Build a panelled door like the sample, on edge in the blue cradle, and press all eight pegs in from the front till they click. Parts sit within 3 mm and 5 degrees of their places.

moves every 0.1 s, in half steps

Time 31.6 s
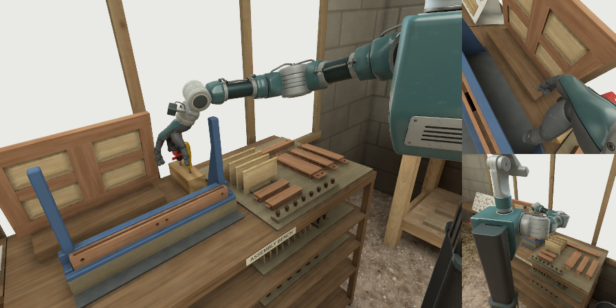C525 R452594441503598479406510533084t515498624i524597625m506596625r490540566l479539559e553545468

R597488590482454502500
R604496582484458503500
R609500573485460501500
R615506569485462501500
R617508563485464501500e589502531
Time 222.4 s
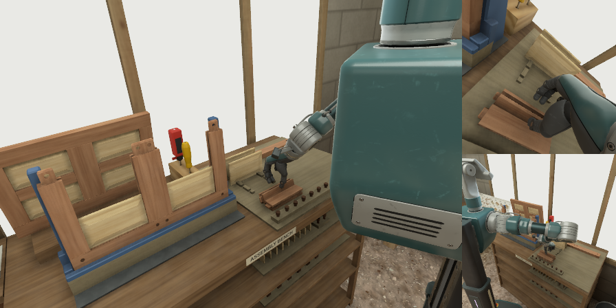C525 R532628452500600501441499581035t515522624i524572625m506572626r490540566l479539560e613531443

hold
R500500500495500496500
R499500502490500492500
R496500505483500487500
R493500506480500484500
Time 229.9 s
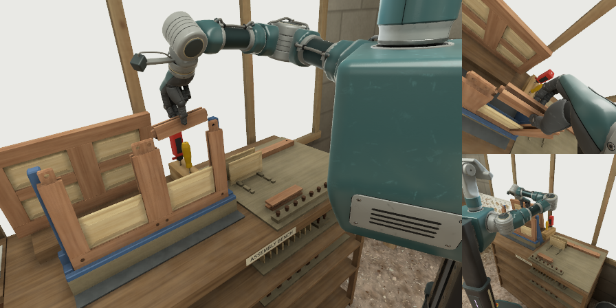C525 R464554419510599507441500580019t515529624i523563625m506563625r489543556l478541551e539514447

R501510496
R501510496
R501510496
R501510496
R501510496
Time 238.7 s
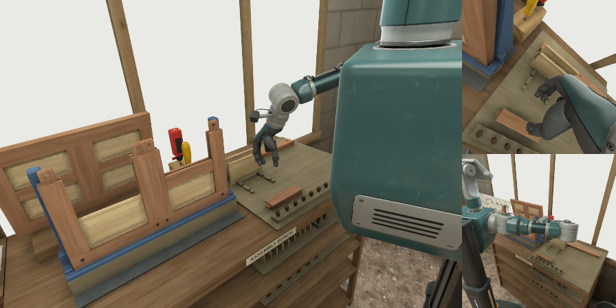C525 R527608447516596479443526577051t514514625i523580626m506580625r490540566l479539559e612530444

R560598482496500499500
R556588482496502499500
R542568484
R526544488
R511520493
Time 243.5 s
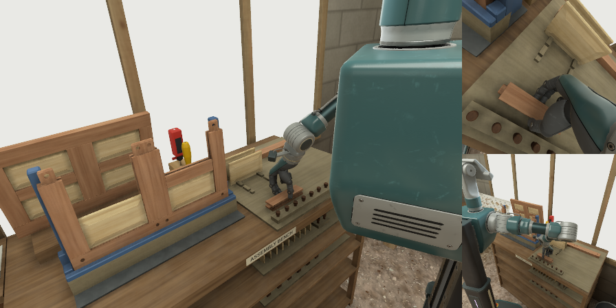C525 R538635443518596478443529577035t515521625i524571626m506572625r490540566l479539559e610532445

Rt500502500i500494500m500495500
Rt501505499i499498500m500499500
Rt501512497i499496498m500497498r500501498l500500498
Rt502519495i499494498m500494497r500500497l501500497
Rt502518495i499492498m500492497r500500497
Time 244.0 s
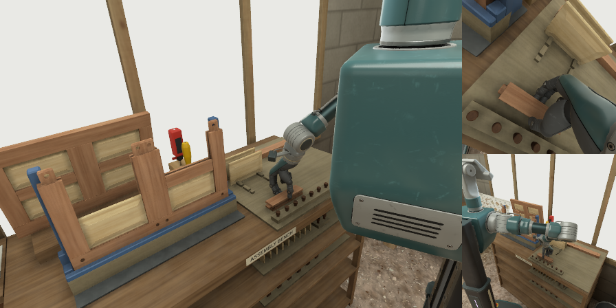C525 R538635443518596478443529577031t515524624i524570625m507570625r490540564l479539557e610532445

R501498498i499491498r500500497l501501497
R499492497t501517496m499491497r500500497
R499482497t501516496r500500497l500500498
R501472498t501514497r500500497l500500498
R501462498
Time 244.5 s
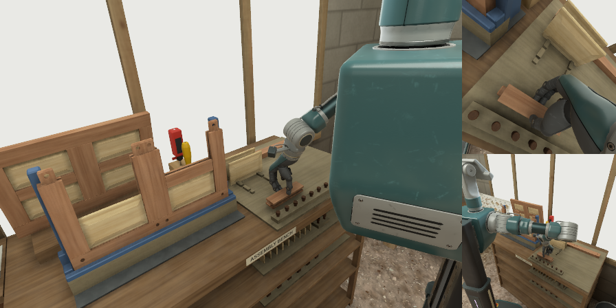C525 R538631443518596478443529577025t515528624i524567625m506569624r490540560l479540554e612531444

R501464496m500493498r500501497l500501498
R501474496
R501486498
Rr500501498l500501499
R499498497
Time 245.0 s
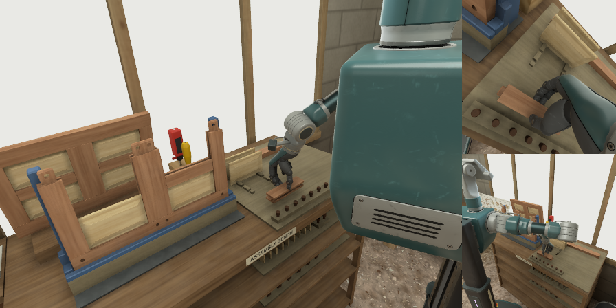C525 R538626443518596478443529577024t515528624i524567625m506569625r490542556l478542552e614529443

hold
Rr499502499l500500499
R497496501505500504500
R496492505512500509500
R491488512522500517500
R486486516528500521500
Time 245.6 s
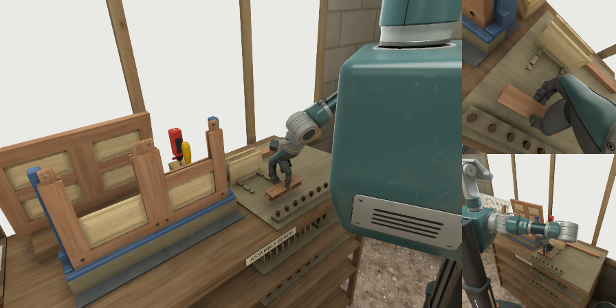C525 R536625445512598486442519579024t515528624i524567625m506569625r489543556l478542551e615529442

R483486522533500525500
R480490525535502526500
R477494528536502529500
R474498531536500529500
R475502533537500527500
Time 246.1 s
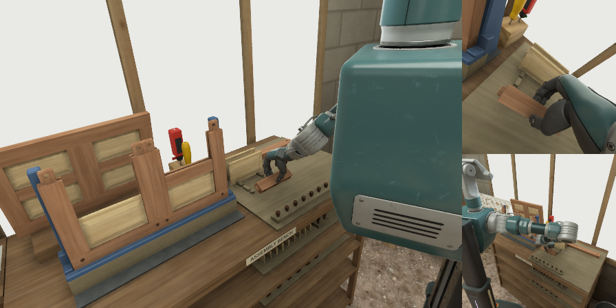C525 R530623454488598517442479579024t515528624i524567625m506569625r489543556l478542551e614530443

R475506533539500527500
R475512531539500527500
R476516530537500527500
R478518526535500526500
R481520523533500525500
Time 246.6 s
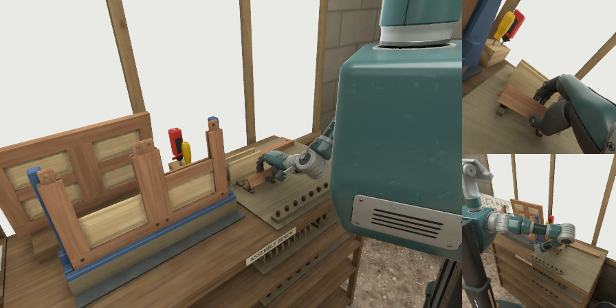C525 R523626464466581547452442566024t515528624i524567625m506569625r489543556l478542551e602541448

R486516514525500520500e452540510
R493510508517500513500
R495502502
R501502498504502501500
hold
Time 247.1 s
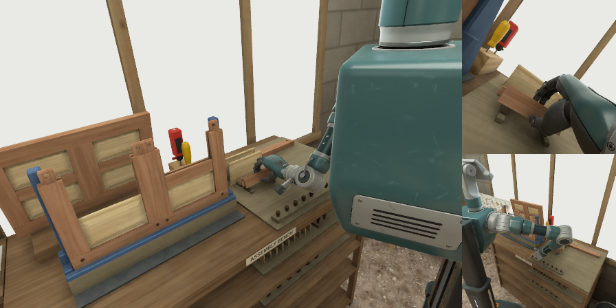C525 R520628467458570558459429557024t515528624i524567625m506569625r489543556l478542551e594547449

hold
R503500499498500499500
R503504497t502515496i499493499
R503506497497498501500
R504510495497498501500
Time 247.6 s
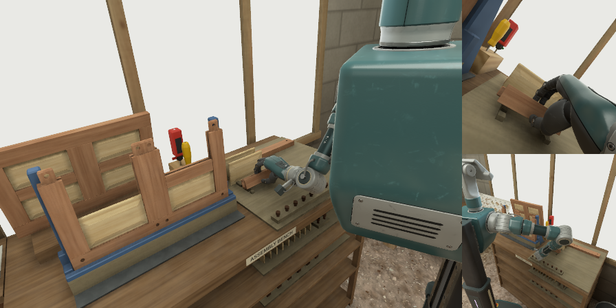C525 R521629466458571557459429558024t515528624i524567625m506569625r489543556l478542551e594548449

R503508497
R501506496i499493498
Rt501509497i499496498m500496498r500499502l501499501
Rt500499500i500502500m500501500r501498506l501498506
Rt500492500i500506500m500505500r500499506l500499506
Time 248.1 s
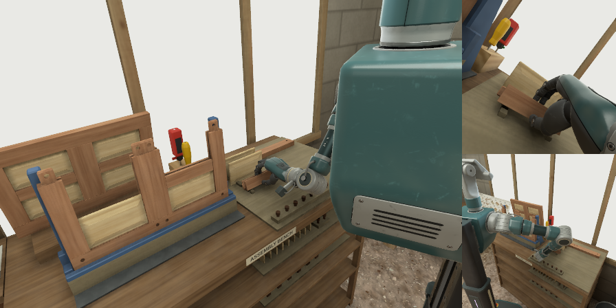C525 R521631466458571556459430558025t515528624i524568625m506569624r490542558l478540552e594548449

Rt500491501i500507500m500505501r500498508l501499507
Rt500491501i500506500
Rt500496500i500502500
Rt500499500
Rt500501500
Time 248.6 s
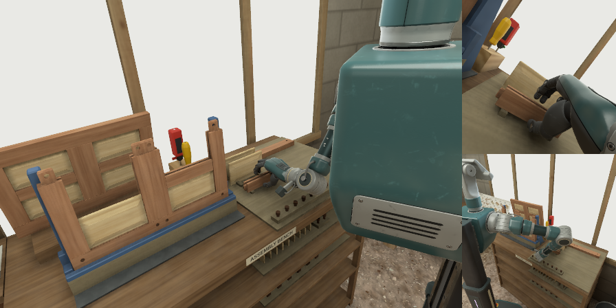C525 R521631466458571556459430558040t515519624i524574625m506574625r490540566l479539559e594548449

R505498493
R506498489t500498500i500503500m500503500
R505496491t500495500i500505500m500505500
R501494496501500498500m500505500
R497492501498498495500
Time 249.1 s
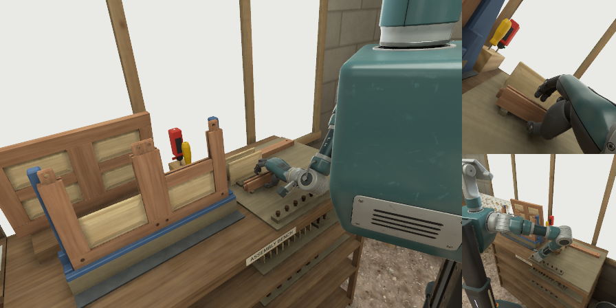C525 R522630465458572556458430558048t515515624i524579625m506579625r490540566l479539559e594548449

R497492503494498493500
R496492505485500488500
R493494506477500483500
R493496506472500479500
R494496504470500476500t500504500i500497500m500497500
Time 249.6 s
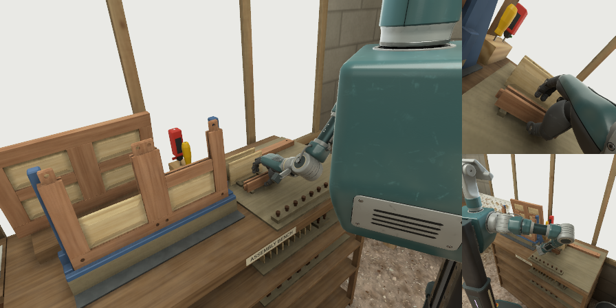C525 R521630467470586541449449569049t515515624i524579625m506579625r490540566l479539559e600541448

R496496505470500476500t500506500i500495500m500495500
R497498503470500478500m500495500
R497498501470500478500t500501500i500499500m500498500
R497498501470500478500t501505499i500498500m500498499
R497498503470500478500t500501500m500498500
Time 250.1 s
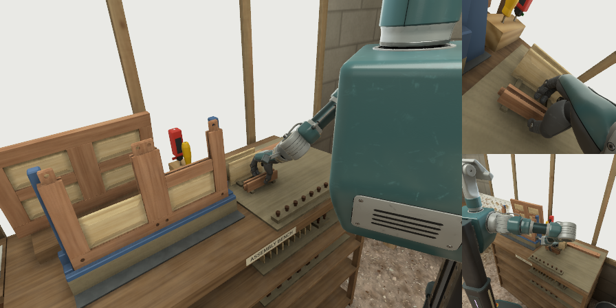C525 R520630467489598515442481579037t515522624i524574625m506574625r490540566l479539559e604536447

R497500503472500479500t500504500i500498500m500497500
R497500501477500483500t501510498i500495499m500494499r500500497l500500498
R498500499483500487500t500499500i500499500m500499500r500500501l500499500
R501498498491500495500m500501500r500500501l500500501
Rm500503501
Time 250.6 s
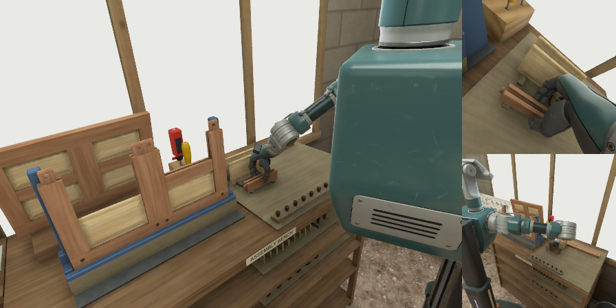C525 R520631467500600499441501581034t515523624i524572625m506571625r490540566l479539560e603535448

R503498497500500500500
Rt500502500i500498500m500498500
Rt500505500i500496500m500495500
Rt500505500i500496500m500495500
Rt500504500i500496500m500495500
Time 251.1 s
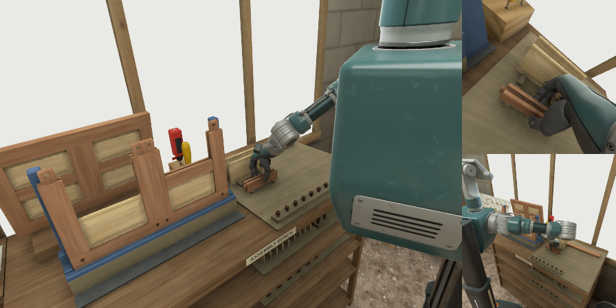C525 R520631467500600499441501581026t515526624i524568625m506567625r490540566l479539560e604535448

Rt500504500i500496500m500495500
Rt500504500i500496500m500495500
Rt500504500i500496500m500495500
Rt500500499i500501500m500499500
Rt500507498i500498499m500497498r500500499l500500499
Rt501515496i499494498m500494497r500500497l500500497
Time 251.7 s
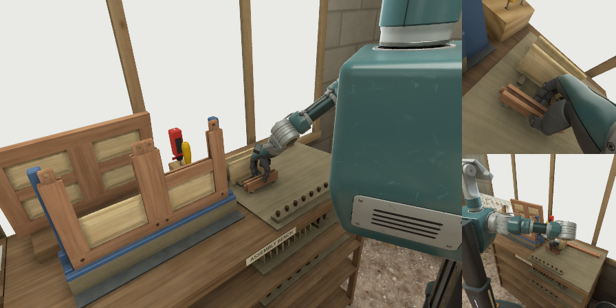C525 R520631467500600499441501581022t515528624i524565625m506564626r490540566l479539560e604535448

Rt502519494i499491497m499491496l501500497
Ri499492498r500500497
Rt501517495i499492498m499491496r500500497l501501497
R499490497
R499482497i499491497r500500497
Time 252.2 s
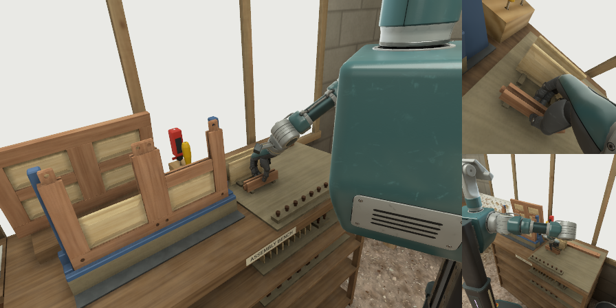C525 R520630467500600499441501581019t515530624i524564625m506563625r490540561l479540555e604535448

R501474498r500501497l500500498
R501468498
R501470498i499492498r500501497l500500498
R501476498
hold
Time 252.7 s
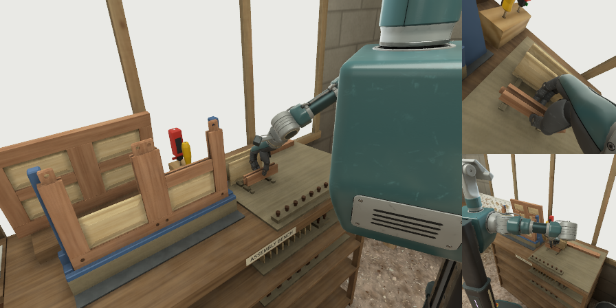C525 R520624467500600499441501581019t515530624i524564625m506563625r490541557l479540552e607533446

R500494496m500491497r500501499l500501499
hold
hold
R490484498r499501499l500501499
R477466500
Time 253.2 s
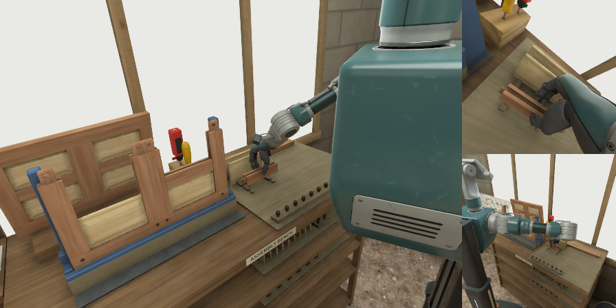C525 R520622467500600499441501581019t515530624i524564625m506563625r490542556l478541551e607533446

R455440500
R441422499501500498500
R428406499
R423400495501498498500e454492519
R423398490503498499500e443484521
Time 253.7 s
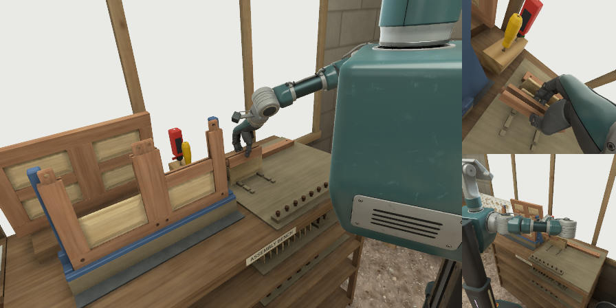C525 R504602468501600499440501580019t515530624i524564625m506563625r489543556l478542551e599532449

R423398484
R422400475503500499500
R420404468501500498500
R420406462501500498500
R421410454501500498500
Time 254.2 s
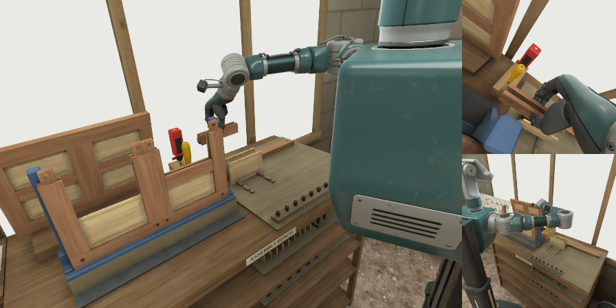C525 R483576461502600500440501580019t515530624i524564625m506563625r489543556l478542551e579527454

R422416441503500499500e410464501
R423422433503500499500
R424430423
R425440414501498498500
R429452405
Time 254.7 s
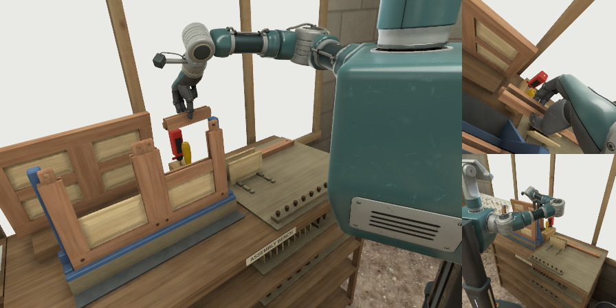C525 R462557444504600501440502580019t515530624i524564625m506563625r489543556l478542551e553518451

R430458401503500499500e398466464
R430468395503500499500e397466455
R432478391
R432488391501498498500
R431492393
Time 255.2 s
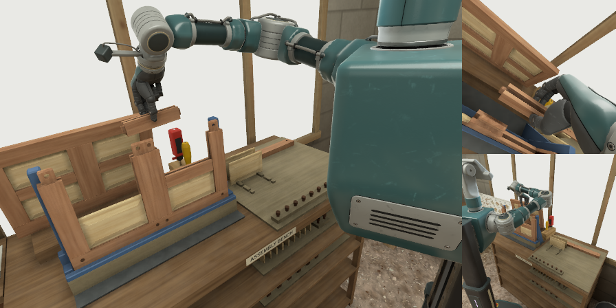C525 R443550417506600502439502579019t515530624i524564625m506563625r489543556l478542551e527511439

R428496394501500498500e407488424
R426500395503500499500e410488415
R426502400e418494412
R431504410e428502413
R447504435500500500500e451504432
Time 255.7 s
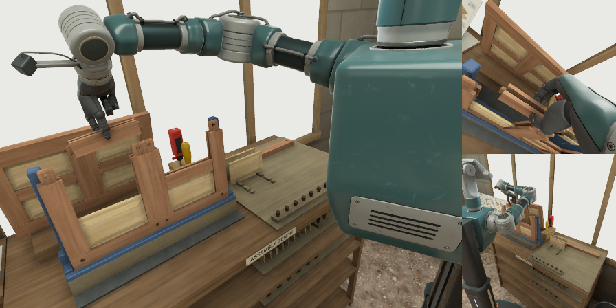C525 R426550393507600503439502579019t515530624i524564625m506563625r489543556l478542551e504509417

R466504460
R485500482
R496500492
hold
hold
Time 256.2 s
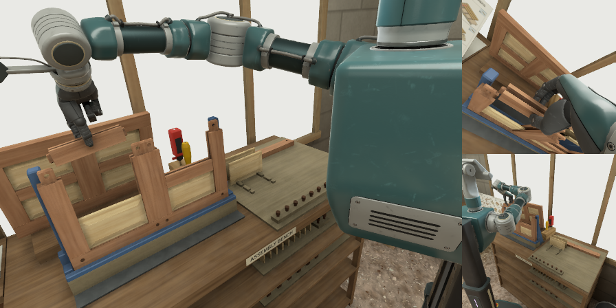C525 R419551385507600503439502579019t515530624i524564625m506563625r489543556l478542551e500509411

R503498499
hold
R504498500
hold
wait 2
R501500496503500499500
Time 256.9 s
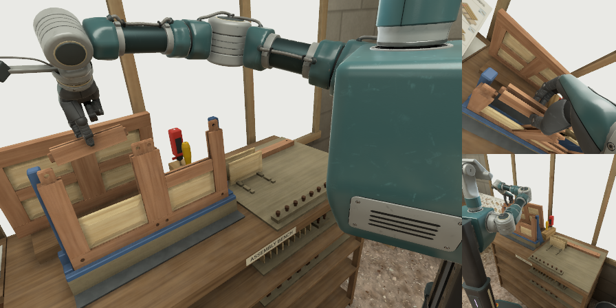C525 R419551386507600503439502579019t515530624i524564625m506563625r489543556l478542551e500509412

R502504494504500500500
R502508494506500500500
R501510496504500500500
R501510496t503517495i498491497r500501500
R501510496
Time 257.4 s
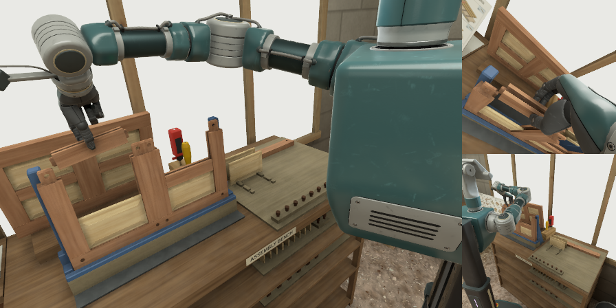C525 R419553386508599506439500579019t515530624i524564625m506563625r490543556l478542551e500510411

R501512496
R503512497
R503510497
R501510496
R501510498
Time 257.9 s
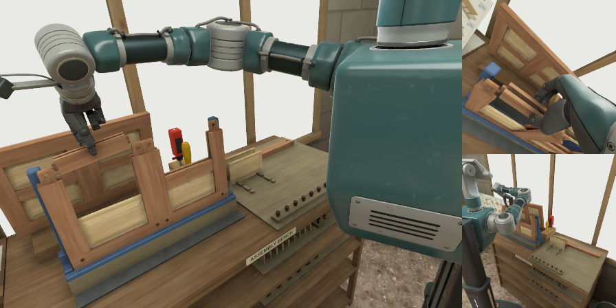C525 R420556385508599506439500579019t516529624i523564625m506563625r490543556l478542551e499512411

R501510498
R501510498t501517495
R501510496
R501512496
R501512496
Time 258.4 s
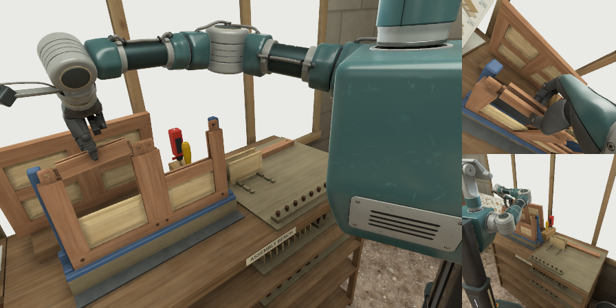C525 R419559385508599506439500579019t516529624i523564625m506563625r490543556l478542551e499513411

R501510496
R501510496499500504500
R503510497495500509500
R504510500491500512500
R504508500492500510500t500517495i499492498
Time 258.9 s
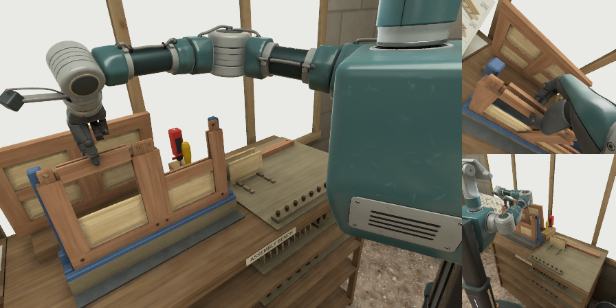C525 R419562385504600504439499579019t516529624i523564625m506563625r490543556l478542551e500516414

R504508500493500506500
R502506501
R499508502e503500503
R500510500
R503508497
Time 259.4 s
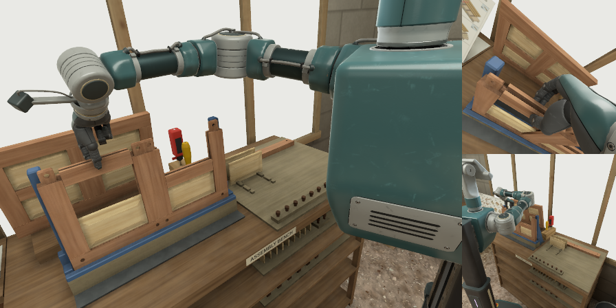C525 R419565386500600500439500579019t515529624i523563625m506563625r490543556l478542551e502517417

R504508495
R504508495
hold
hold
hold
R501502496
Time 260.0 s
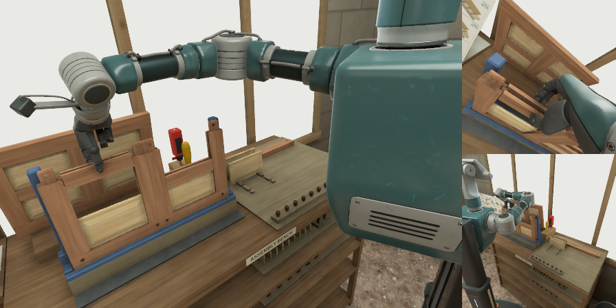C525 R420567386500600500439500579019t515529624i523564625m506563625r490543556l478542551e502518417

R501508496
R501516496
R501522496
R503526499
R503528499502500501500
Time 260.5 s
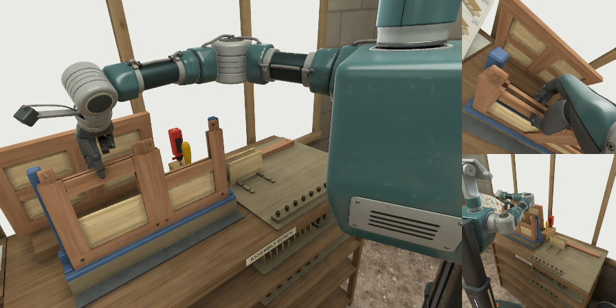C525 R420570385500600500439500579019t515529624i523564625m506563625r490543556l478542551e501520417

R503528499
R501528496
R501528496
R501528496500502500500
R503528499e497508497
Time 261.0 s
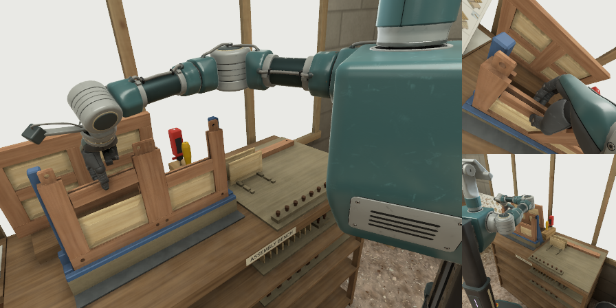C525 R420578385500600501439499580019t515529624i523564625m506563625r490543556l478542551e501525417

R503528499e500510500
R503526499
R501526496
R501524498
R501522498
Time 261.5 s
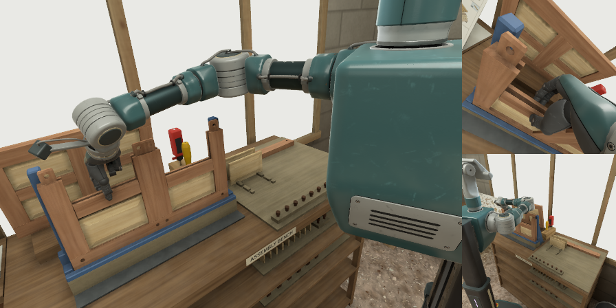C525 R420586385500600501440499580019t515529624i523564625m506563625r490543556l478542551e501528416

R503518499
R503516497
R503510497
R501506498t501513496i499494498m500493497
R501502498t500504499i500498499m500498499
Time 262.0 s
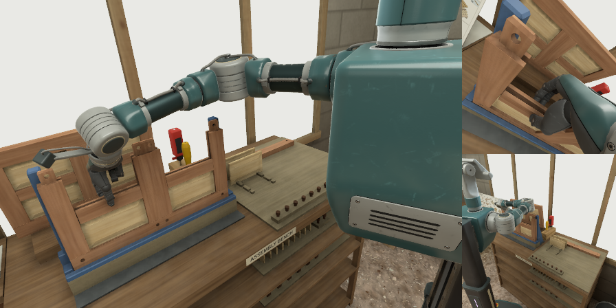C525 R420590385500600501440499580019t515529624i523564625m506563625r490543556l478542551e501530416

Rt500499500i500501500m500501500
Rt500499500m500501500
Rt500498500i500502500m500502500
Rt500498500i500503500m500502500
Rt500495500i500506500m500507500r500499501l500499501
Rt500494500i500507500m500508500r500500503
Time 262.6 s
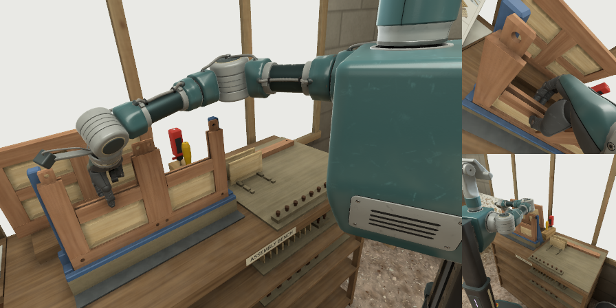C525 R420590386500600501440499580027t515525624i523568625m507567626r490543556l478542551e501530416

Rr500499505l500499504
Rr501497505l501498506
Rr500498506
Rl501500503
Rr500500503l500500502
